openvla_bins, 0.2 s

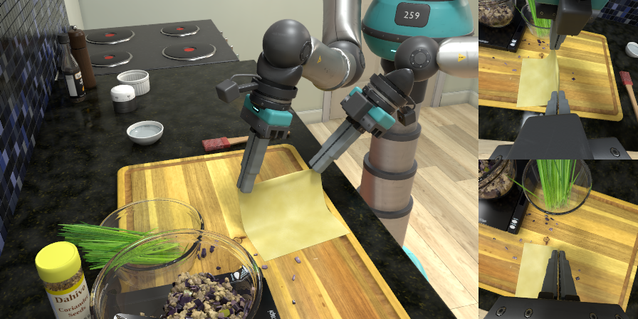R 10 39 727, -25 89 38, -45 -45 77, 2. L 137 7 770, -62 72 33, -39 -64 66, 2. Camera 517, -2 -85 -53

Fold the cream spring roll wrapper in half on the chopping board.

133 132 117 126 123 131 16 133 131 117 141 125 132 17
